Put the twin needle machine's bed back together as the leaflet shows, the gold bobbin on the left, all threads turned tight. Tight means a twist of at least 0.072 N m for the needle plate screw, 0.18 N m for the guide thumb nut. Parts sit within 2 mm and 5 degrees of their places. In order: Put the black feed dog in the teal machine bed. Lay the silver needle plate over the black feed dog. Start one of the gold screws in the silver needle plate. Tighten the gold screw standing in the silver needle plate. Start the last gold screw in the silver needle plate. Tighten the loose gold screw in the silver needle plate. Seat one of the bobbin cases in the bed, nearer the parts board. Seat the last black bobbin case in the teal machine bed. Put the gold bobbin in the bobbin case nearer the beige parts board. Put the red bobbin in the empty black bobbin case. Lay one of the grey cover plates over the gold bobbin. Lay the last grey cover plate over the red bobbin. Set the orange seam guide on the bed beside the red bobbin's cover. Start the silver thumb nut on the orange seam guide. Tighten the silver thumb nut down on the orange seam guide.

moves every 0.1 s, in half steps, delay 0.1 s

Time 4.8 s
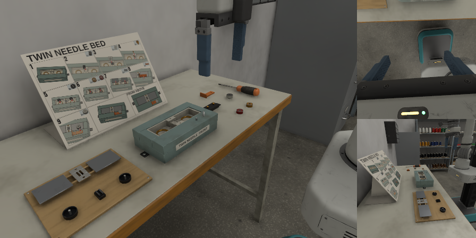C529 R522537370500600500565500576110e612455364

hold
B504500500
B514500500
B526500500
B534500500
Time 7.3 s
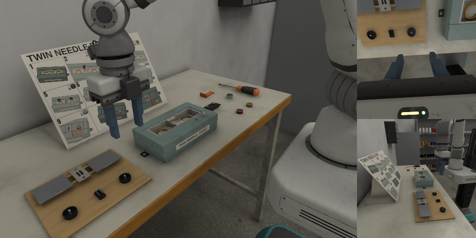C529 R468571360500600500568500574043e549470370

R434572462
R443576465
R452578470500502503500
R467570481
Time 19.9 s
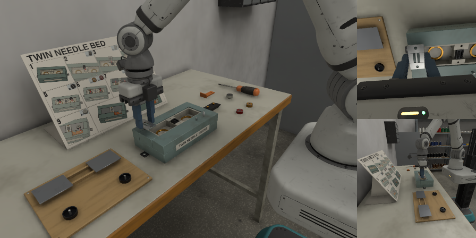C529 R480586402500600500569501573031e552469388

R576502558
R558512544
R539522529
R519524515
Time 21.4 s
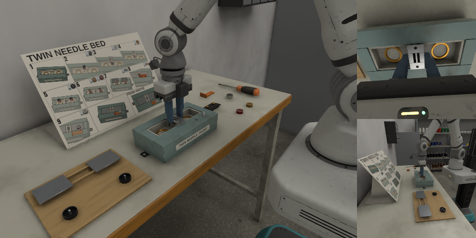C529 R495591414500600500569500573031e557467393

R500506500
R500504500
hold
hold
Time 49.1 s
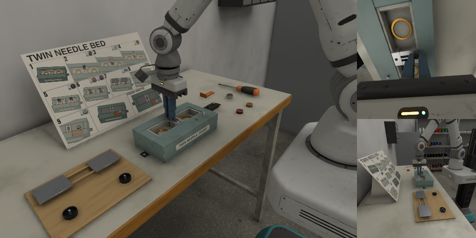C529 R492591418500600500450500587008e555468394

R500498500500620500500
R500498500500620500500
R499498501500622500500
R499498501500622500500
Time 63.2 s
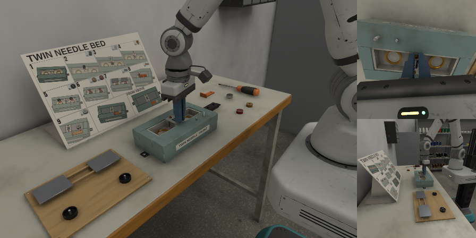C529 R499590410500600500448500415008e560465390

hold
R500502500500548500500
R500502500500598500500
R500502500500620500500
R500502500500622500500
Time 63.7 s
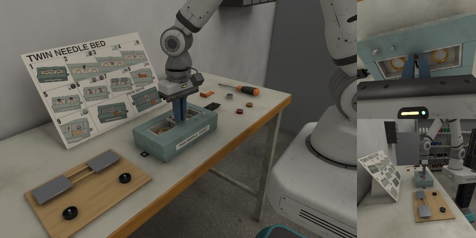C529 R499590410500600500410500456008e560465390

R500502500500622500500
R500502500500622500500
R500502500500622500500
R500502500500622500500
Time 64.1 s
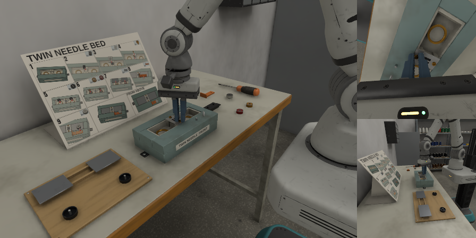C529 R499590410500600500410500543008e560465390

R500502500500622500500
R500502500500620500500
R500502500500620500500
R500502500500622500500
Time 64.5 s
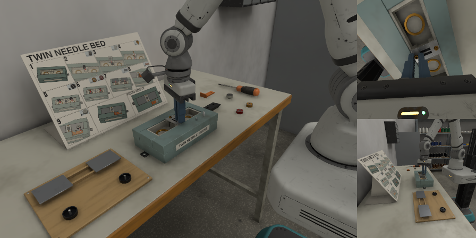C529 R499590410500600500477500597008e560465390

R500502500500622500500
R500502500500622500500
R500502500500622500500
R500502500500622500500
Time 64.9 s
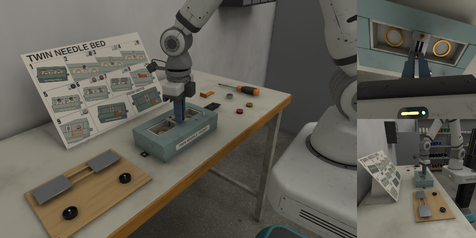C529 R499590410500600500561500579008e560465390

R500502500500622500500
R500502500501622501500
R500502500501622501500
R500502500500622500500
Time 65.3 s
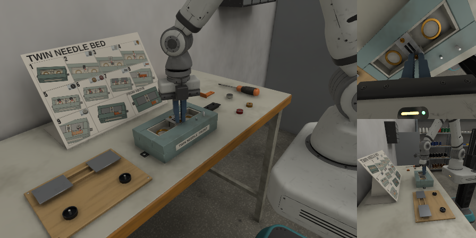C529 R499590410500600501600500501008e560465390

R500502500500622500500
R500502500500622500500
R500502500500620500500
R500502500499620501500
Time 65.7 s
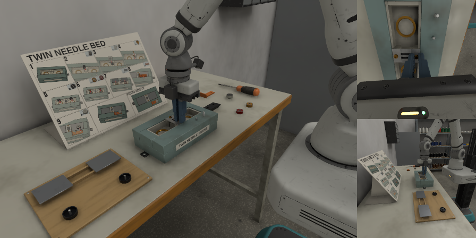C529 R499590410500600500563500423008e560465390

R500502500500622500500
R500502500500614500510
R500502500500570500507
R500502500500526500500
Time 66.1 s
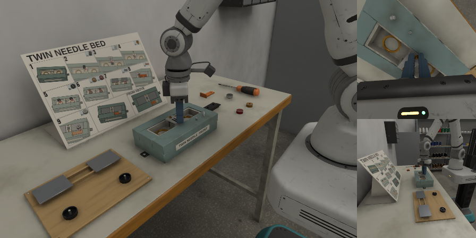C529 R499591410500600500494500400012e560465390

hold
R500498500500492500500
R500498500500450500500
R500500500500406500500
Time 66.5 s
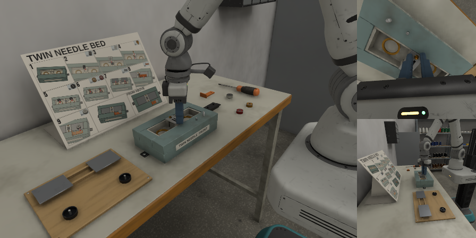C529 R499591410500600500507500400015e560465390

R500500500500384500500
R501500499500380500500
R500500500500378500500
R500500500500378500500
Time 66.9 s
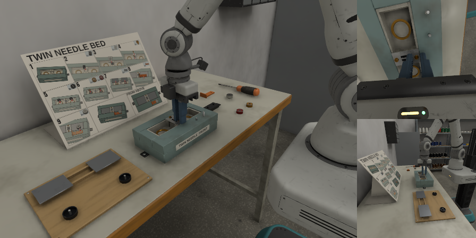C529 R499591410500600500581500442015e560465390

R500500500500380500500
R500500500500380500500
R500500500500380500500
R501500501500380500500
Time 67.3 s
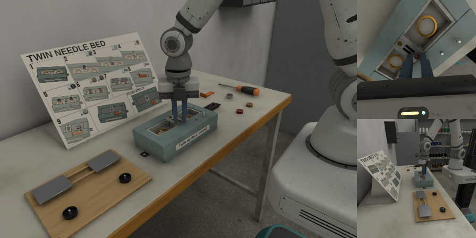C529 R499591410500600500596500527015e560465390

R501498501500380500500
R500498500500380500500
R500500500500380500500
R501500499500380500500
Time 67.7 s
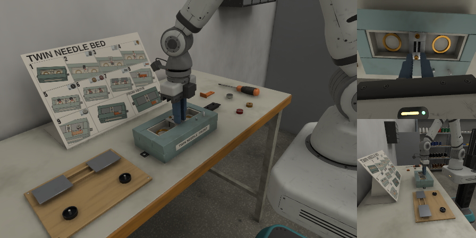C529 R499591410499600500540500592015e560465390

R501500499500380500500
R500500500501378499500
R500500500501378499500
R500500500500380500500
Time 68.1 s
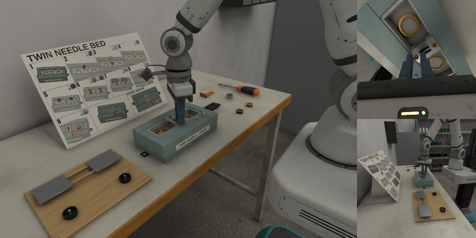C529 R499591410500600500453500588015e560465390

R500500500500380500500
R500500500500380500500
R500500500500380500500
R500500500500380500500
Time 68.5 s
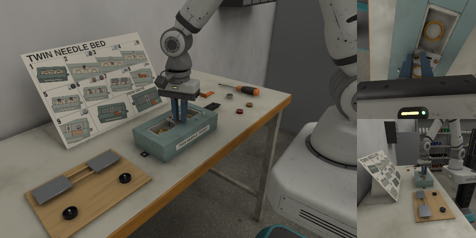C529 R499591410500600500402500518015e560465390

R500498500500380500500
R500498500500380500500
R500500500500380500500
R500500500500388500492
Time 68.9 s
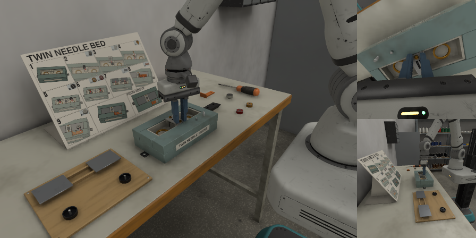C529 R499591410500600500424500435015e560465390

R500500500500428500500
hold
hold
hold
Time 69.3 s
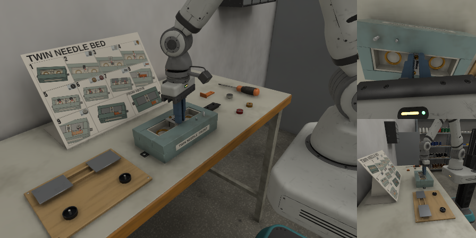C529 R499591410500600500448500415008e560465390

hold
R500500500500500500497
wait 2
R500500500500550500500
R500500500500600500500
R500500500500618500500
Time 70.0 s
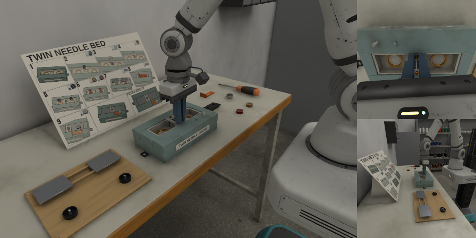C529 R499591410500600500421500438008e560465390

R500500500500620500500
R500500500500620500500
R500500500500620500500
R500500500500620500500
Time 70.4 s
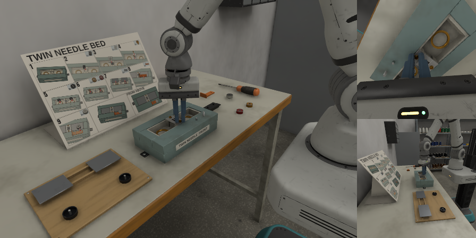C529 R499591410500600500402500522008e560465390

R500500500500622500500
R500500500500622500500
R500500500500620500500
R500500500500620500500
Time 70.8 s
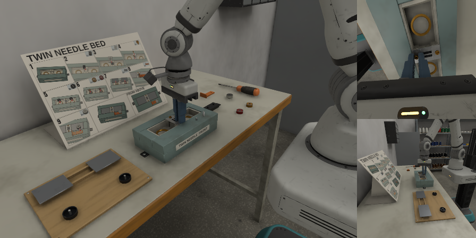C529 R499591410500600500457500590008e560465390

R500500500500620500500
R500500500500620500500
R500500500500620500500
R500500500500620500500
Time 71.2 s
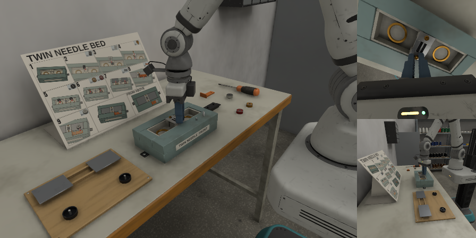C529 R499591410500600500543500590008e560465390

R500500500500620500500
R500500500500622500500
R500500500500622500500
R500500500500620500500
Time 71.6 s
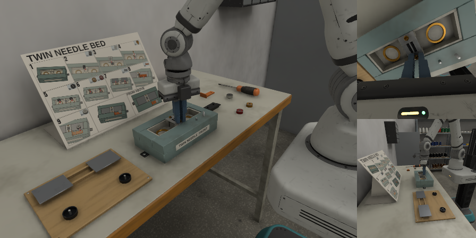C529 R499591410500600500597500522008e560465390

R500500500500620500500
R500500500500620500500
R500500500500620500500
R500500500500620500500
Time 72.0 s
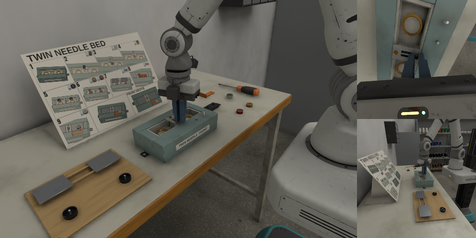C529 R499591410500600500579500438008e560465390

R500500500500620500500
R500500500500622500500
R500500500500614500507
R500500500500570500500
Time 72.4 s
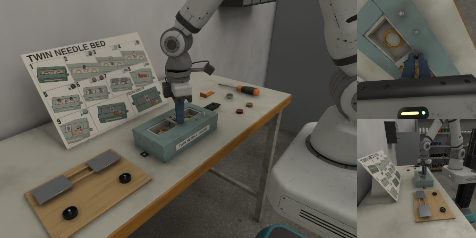C529 R499591410500600500503500400008e560465390

R500500500500526500500
hold
R500500500500492500500
R500500500500448500500
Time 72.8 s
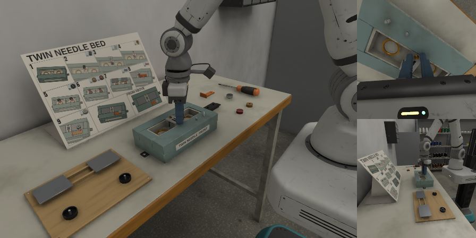C529 R499591410500600500493500400015e560465390

R500500500501404501500
R500500500501384501500
R501498499500380500500
R500498500500380500500
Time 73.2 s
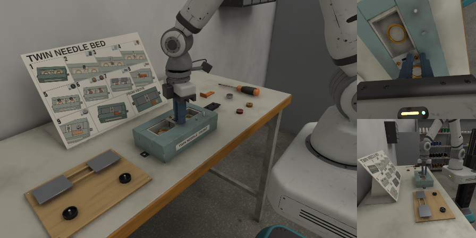C529 R499591410500600500566500425015e560465390

R500500500500380500500
R500500500500380500500
R500500500500380500500
R500500500500380500500
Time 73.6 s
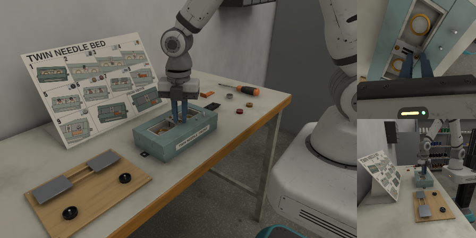C529 R499591410499600500600501504015e560465390

R500500500501378499500
R500500500501378499500
R500500500500380500500
R501498501500380500500
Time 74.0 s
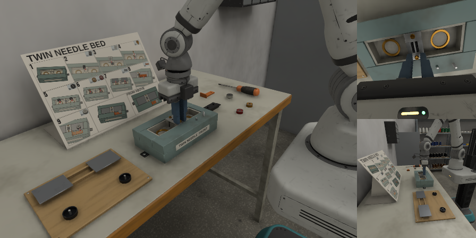C529 R499591410500600500559500581015e560465390

R501498501500380500500
R501500499500380500500
R500500500500380500500
R500500500500380500500
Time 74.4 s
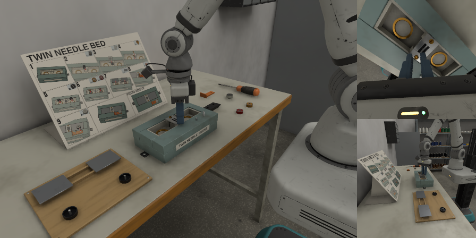C529 R499591410500600500474500597015e560465390

R500500500500380500500
R500500500500380500500
R500500500500378500500
R500500500500378500500
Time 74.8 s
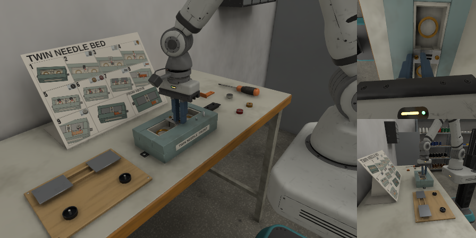C529 R499591410500600500408500540015e560465391

R500500500501380501500
R500498500501380501500
R500498500500380500500
R500500500500380500500
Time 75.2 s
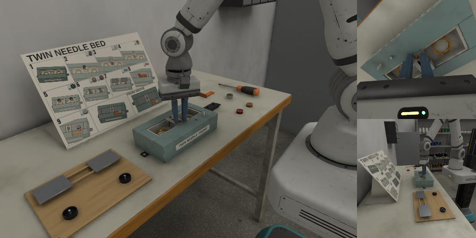C529 R499591410500600500412500453015e560465390

R500500500500388500492
R501500499500428500500
hold
R500500500
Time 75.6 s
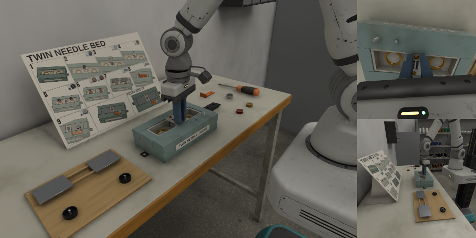C529 R499591410500600500448500414009e560465390

hold
hold
R500500500500500500497
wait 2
R500500500500550500500
R500500500500600500500
R500500500500618500500
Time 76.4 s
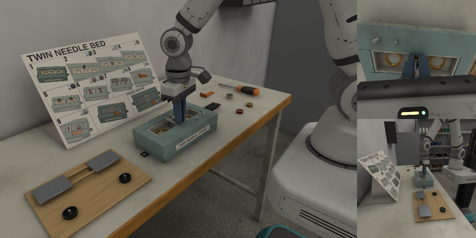C529 R499591410500600500429500430008e560465390

R500500500500620500500
R500500500500622500500
R500500500500620500500
R500500500500620500500
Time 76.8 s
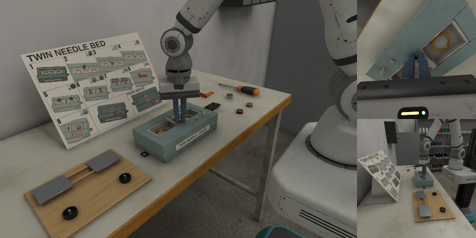C529 R499591410500600500401500512008e560465390

R500500500500620500500
R500500500500620500500
R500500500500622500500
R500500500499622499500
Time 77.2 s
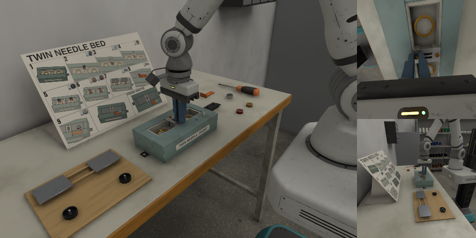C529 R499591410499600500447499585008e560465390

R500500500499620499500
R500500500500620500500
R500500500500620500500
R500500500500620500500
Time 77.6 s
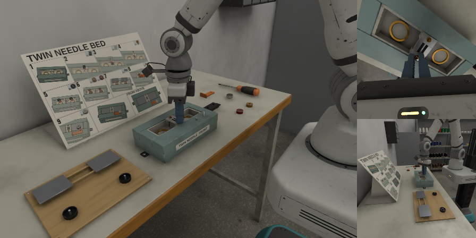C529 R499591410500600500533500594008e560465390

R500500500500622500500
R500500500500622500500
R500500500500620500500
R500500500500620500500
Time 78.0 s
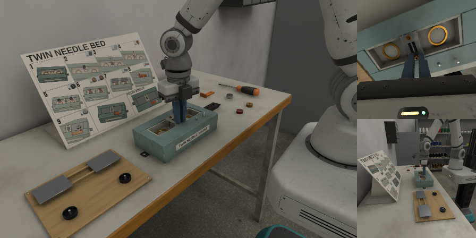C529 R499591410500600500594500533008e560465390

R500500500500620500500
R500500500500620500500
R500500500500622500500
R500500500501622501500
